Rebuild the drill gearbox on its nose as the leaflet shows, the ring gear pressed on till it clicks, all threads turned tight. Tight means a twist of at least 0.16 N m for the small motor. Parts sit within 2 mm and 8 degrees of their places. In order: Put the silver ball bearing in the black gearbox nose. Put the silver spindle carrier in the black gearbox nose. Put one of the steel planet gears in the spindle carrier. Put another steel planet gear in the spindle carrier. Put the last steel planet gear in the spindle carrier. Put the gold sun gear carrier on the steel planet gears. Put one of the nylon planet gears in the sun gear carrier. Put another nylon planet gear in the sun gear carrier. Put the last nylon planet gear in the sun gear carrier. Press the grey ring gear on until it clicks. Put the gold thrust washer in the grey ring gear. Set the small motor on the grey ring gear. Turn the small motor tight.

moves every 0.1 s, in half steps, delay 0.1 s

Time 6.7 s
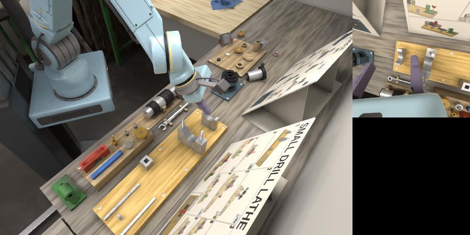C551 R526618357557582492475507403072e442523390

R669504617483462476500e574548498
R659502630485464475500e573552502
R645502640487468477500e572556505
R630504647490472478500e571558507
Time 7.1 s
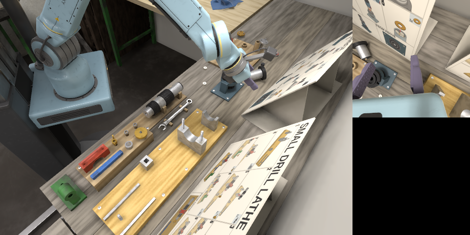C551 R560620384571571500502498400072e459534392

R612506649493476481500e567560510
R595508648496480487500e564562515
R580510646499484490500e561566518
R567514645500484494500e558568521
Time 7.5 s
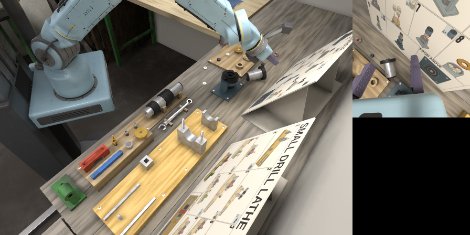C551 R580622416577563509516494401072e473547396

R550514627501486498500e549560526
R535514613502488501500e543556528
R527518605503490503500e537552529
R519520590504492505500
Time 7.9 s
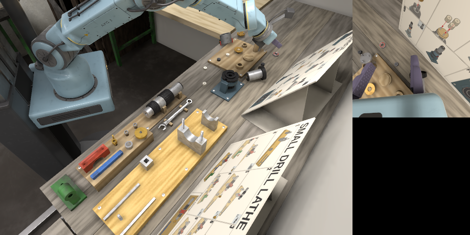C551 R589625441575564516525495403072e482559402

R511516576504492505500
R505516563504492505500
R503512549504494505500
R502510537503494503500
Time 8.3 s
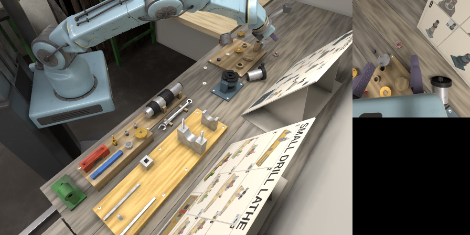C551 R590629455572566522530499405072e487567406

R501506525501496502500
R499504511501498502500
hold
R501500498
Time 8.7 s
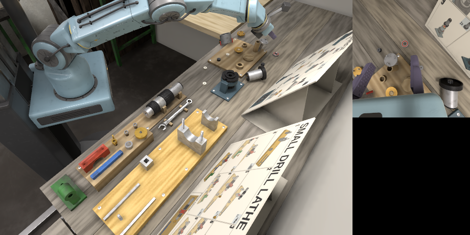C551 R590630458570567524532500405072e488569407

hold
hold
R517506487
R539516475501500498500
R557534472501500496500
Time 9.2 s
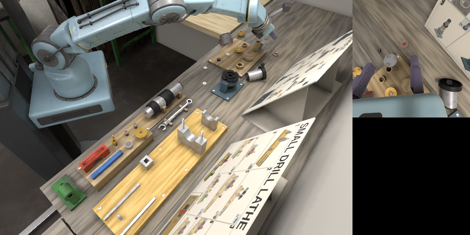C551 R591630458570567524532500405072e488571407

R563546480502500493500
R563558489502500493500
R560568494502500491500
R548568499502500491500
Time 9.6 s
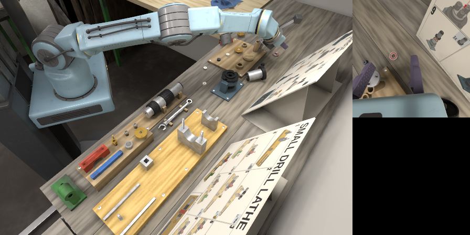C551 R606641453573563525532500405072e495596410

R531562506
R516550506501500496500
R506540507
R503520503
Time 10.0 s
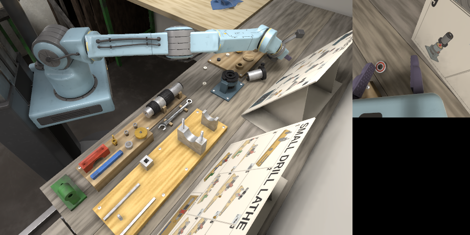C551 R612653454576560526532500405072e496610418

R501506502
hold
hold
hold
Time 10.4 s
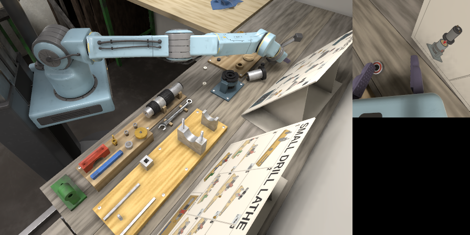C551 R612655454576560526532500405072e496611418

R502504501
R502508501
R501510504
R500506500
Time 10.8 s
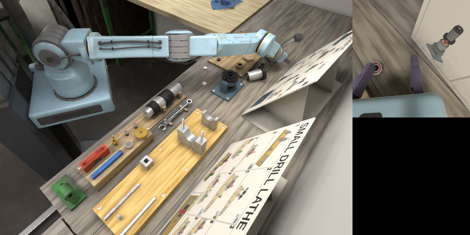C551 R612656454576560526532500405072e496613419

R500506500
R500506500
hold
R500504500
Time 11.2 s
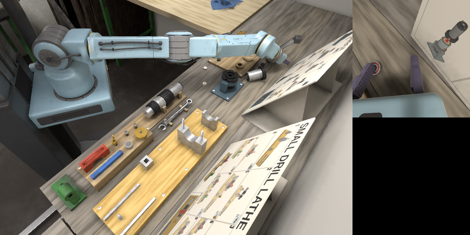C551 R612657455576560526532500405072e496614420

R499506498
R500506500
R500500500
hold
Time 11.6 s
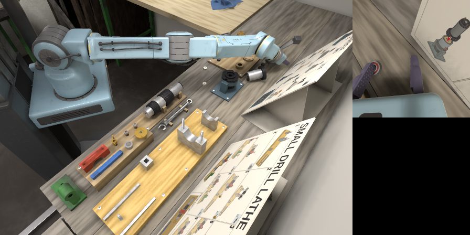C551 R612658455576560526532500405072e496614420

hold
hold
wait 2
R496500493499500504500
R490500486498500509500
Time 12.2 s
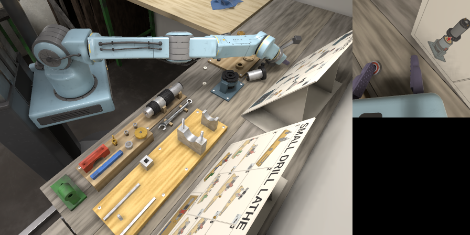C551 R612658455576560526532500405072e496614420

R486502481497500511500
R484502480495500512500
R483502476496498514500
R483502476496498514500
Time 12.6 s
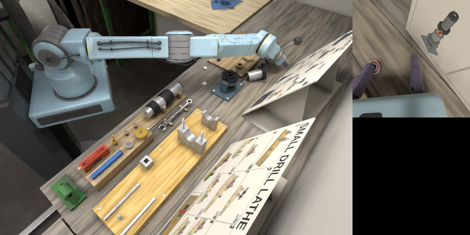C551 R609658450570567524532500405072e496610414

R483502476494500514500
R481502478494500514500
R484502480495498512500
R489500482496498509500
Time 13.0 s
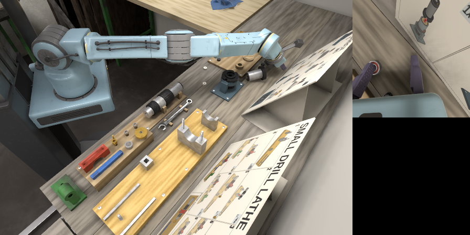C551 R606658445563575522533500406072e496607410

R495496489498500507500
R498490499
R499484502
R499480502
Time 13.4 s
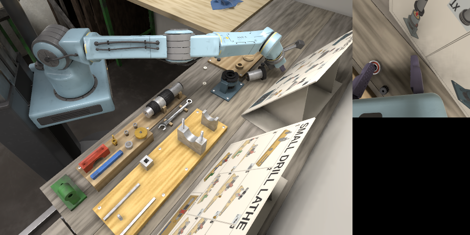C551 R604656444560577521533500406072e496606410

R499488502
hold
hold
hold
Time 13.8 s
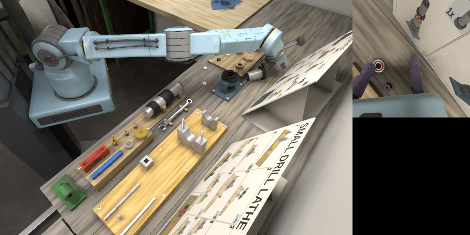C551 R604654444560577521533500406072e496604410

R491478511501492498465
R479462522503484495500
R467466532504476493500
R462488542506472490500
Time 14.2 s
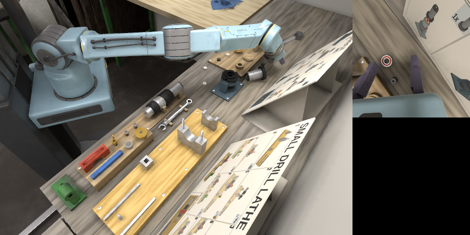C551 R600649448560575529543500410052e495598403

R470508542504476493500
R481520536503484495500
R492520523501492498500
hold
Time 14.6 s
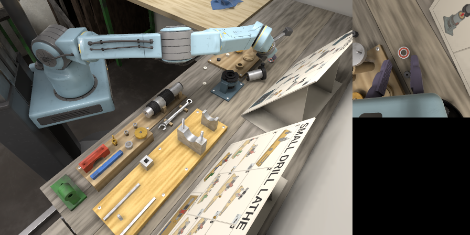C551 R595652456559571538554500416037e494598399

hold
hold
R511516509
R523530516
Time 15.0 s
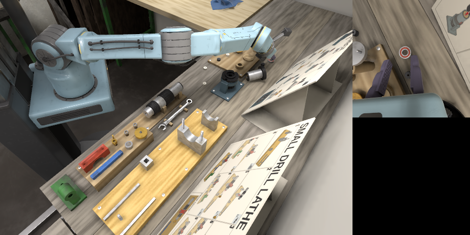C551 R596652456559571538554500416037e495600400

R524536518
R518528512
R510514506
hold
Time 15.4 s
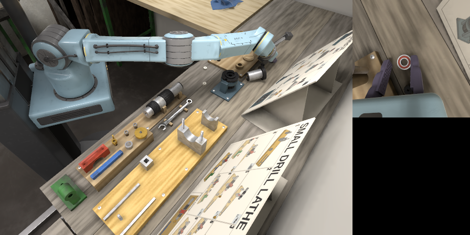C551 R600658459559571538554500416037e496607407

hold
hold
R500500500500500500481
R500500500
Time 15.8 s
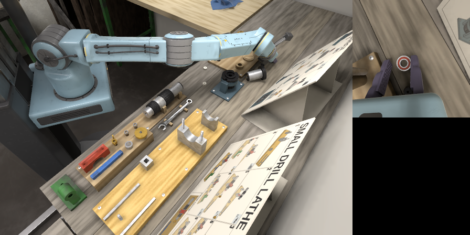C551 R600658459559571538554500416034e496608408

hold
hold
hold
hold
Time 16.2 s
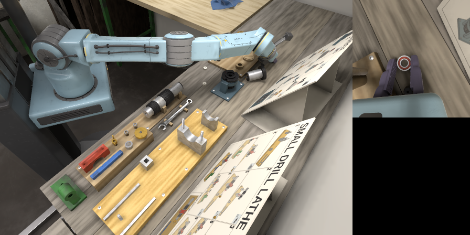C551 R600658459559571538554500416027e496608408

hold
R500494500
R498484499
R487468491500502500500
R476458480500506500500
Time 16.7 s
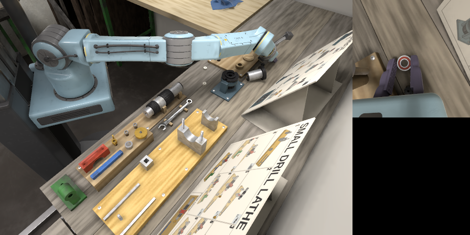C551 R599656459559571538554500416027e496604405

R459456466500510500500
R445460457501514502500
R434462448501518502500
R426466444499522502500
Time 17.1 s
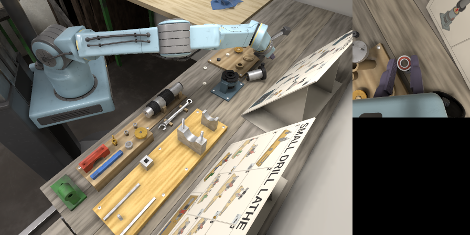C551 R590647451562571533546500411027e490582393

R431472446499522502500
R439478453501520502500
R446482457501520502500e461416523
R448482461500518500500e465440499
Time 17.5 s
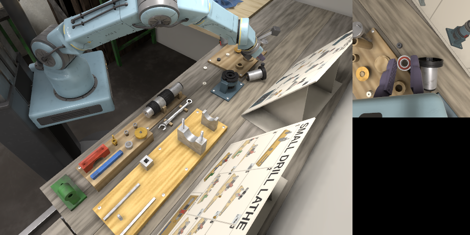C551 R577642440565572523534500406027e483563395

R448486461500518500500e468464465
R451488458500518500500e470474452
R443484453502520499500
R429482445501522498500
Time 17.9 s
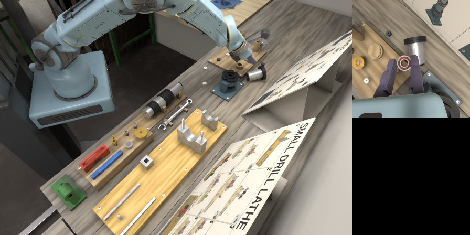C551 R564638430568572513519500402027e473551387

R425488440501522498500
R431492446501518498500
R445502459500512500500
R460510469500508500500
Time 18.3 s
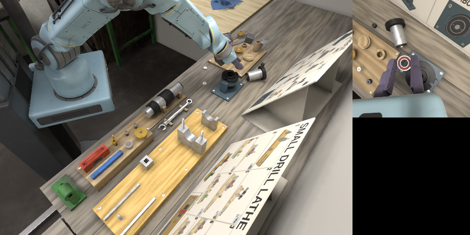C551 R550636419570571505506501400027e466546379

R478512481
hold
hold
hold
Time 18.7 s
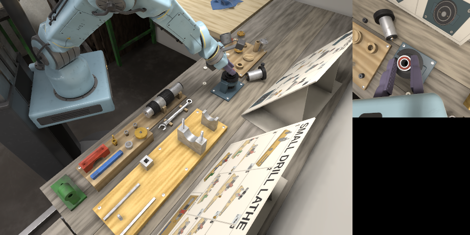C551 R545638414570571502502501400027e463545375

hold
R500504500
R498508499501500502500
R497512497501500504500
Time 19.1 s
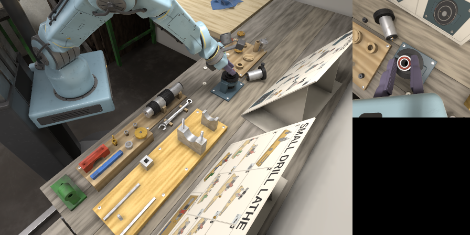C551 R545639414570572502502501400027e464546375

R498512499
R500510500
R500508500
R500510500
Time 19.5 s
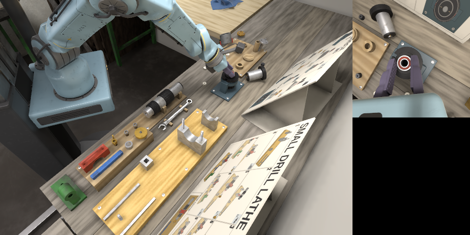C551 R544640414569572502502501400027e464547374

R500500500
hold
hold
hold
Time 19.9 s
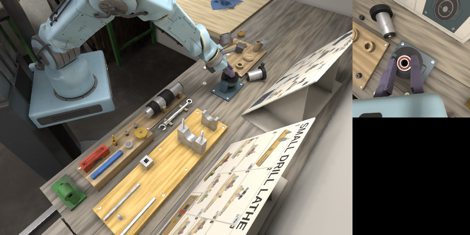C551 R544640414569572502502501400027e464547375

hold
hold
R500500500500500500510
R500500500500500500506
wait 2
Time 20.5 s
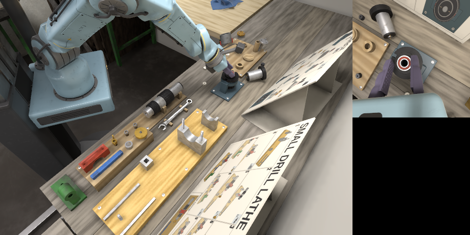C551 R544640414569572502502501400033e464547375

hold
R500496500
R501492498
R501488498
R499490498
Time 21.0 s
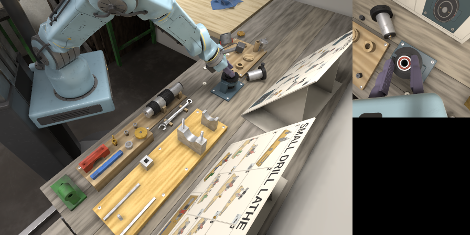C551 R544639414569572502502501400033e463546375

hold
hold
hold
R501500502500500500482
R500500506
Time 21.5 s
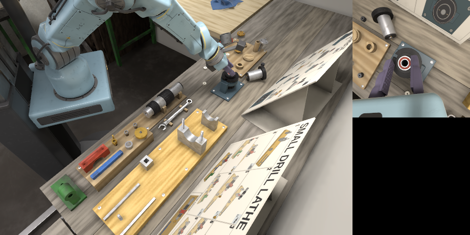C551 R544638414569572502502501400033e463545375

R501500510
R501500510
hold
R500502500
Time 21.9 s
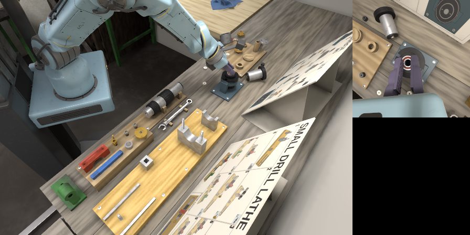C551 R544638416569572502502501400015e464545377

R499506498
R500510500
R500510500
R500514500
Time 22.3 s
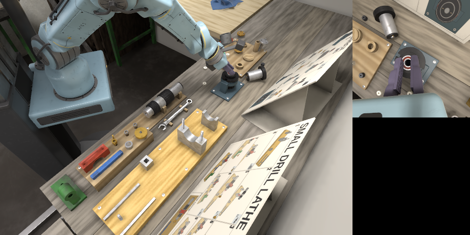C551 R544639416569572502502501400015e464546376

R500520500
R500524500
R500524500
R500528500
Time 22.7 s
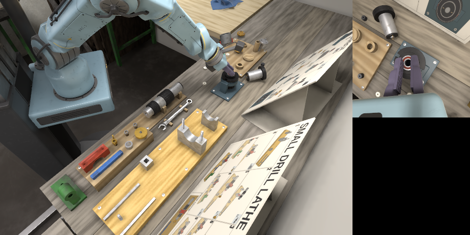C551 R545640416570571502502501400015e465547375

R500530500
R500536500
R500540500
R504504501500500500500
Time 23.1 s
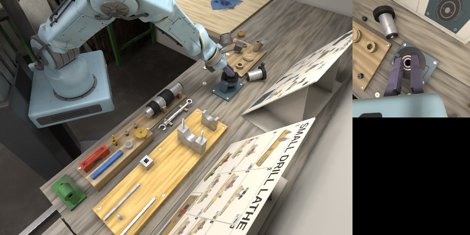C551 R544640416571570502502501400015e465548374

R502504499501500504500
hold
R498504501499500504500
hold
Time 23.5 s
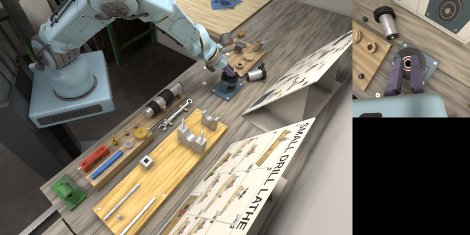C551 R545640416571571503502502400015e465547375

hold
R498498501501498504538
R499490502
R509474518501500502500
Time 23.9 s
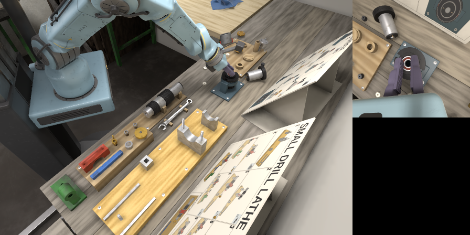C551 R545640416570572503503502400017e465547375

R525464537499500502500
R542468561
R553476579499500504500e530498577
R560486587500500506500
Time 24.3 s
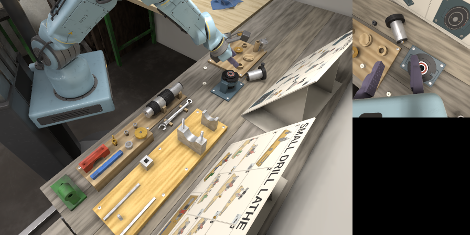C551 R550634423568573503503501400053e465542386

R561492591500500506500
R562498589499500504500e544540562
R562502589499500504500e548554553
R561506587502500506500e550562553
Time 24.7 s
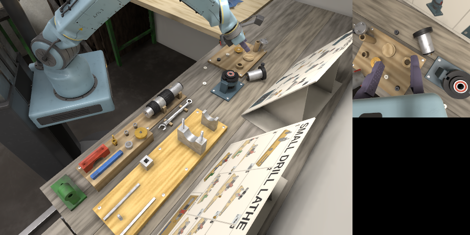C551 R563632442565576503503501400053e474547402

R562508589502500506500e549568557
R563514584499500504500e548578561
R560520575499500502500
R551526558501500502500
